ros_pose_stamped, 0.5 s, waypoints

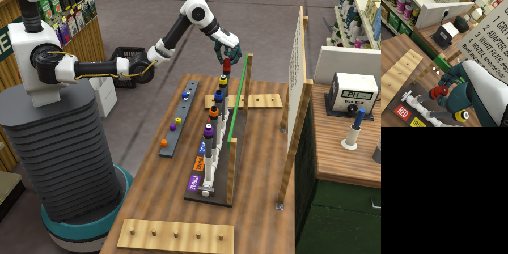R 623 -471 294, 0 0 -100, 88 -47 0, 18, tips 14 29 124, 24 62 125, 6 63 125, -10 42 56, -22 42 51. Base. Camera 31 -1376 906, 33 68 -65, 89 -46 -3
pose: {position: {x: 0.6234, y: -0.4709, z: 0.2939}, orientation: {x: 0.858, y: 0.513, z: 0.001, w: 0.001}}
gripper: {position: 0.0184}
thumb: {thumb_x: 0.0142, thumb_y: 0.0290, thumb_z: 0.1238}
index: {index_x: 0.0239, index_y: 0.0617, index_z: 0.1252}
middle: {middle_x: 0.0062, middle_y: 0.0631, middle_z: 0.1253}
ring: {ring_x: -0.0101, ring_y: 0.0423, ring_z: 0.0561}
little: {little_x: -0.0219, little_y: 0.0416, little_z: 0.0508}
base: {forward: 0.0000, left: 0.0000, turn_left: 0.000}

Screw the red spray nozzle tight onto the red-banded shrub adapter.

pose: {position: {x: 0.6145, y: -0.4729, z: 0.2973}, orientation: {x: 0.850, y: 0.527, z: -0.001, w: -0.002}}
gripper: {position: 0.0273}
thumb: {thumb_x: 0.0137, thumb_y: 0.0248, thumb_z: 0.1236}
index: {index_x: 0.0242, index_y: 0.0659, index_z: 0.1252}
middle: {middle_x: 0.0063, middle_y: 0.0670, middle_z: 0.1253}
ring: {ring_x: -0.0105, ring_y: 0.0418, ring_z: 0.0567}
little: {little_x: -0.0212, little_y: 0.0408, little_z: 0.0514}
base: {forward: 0.0001, left: 0.0001, turn_left: 0.000}
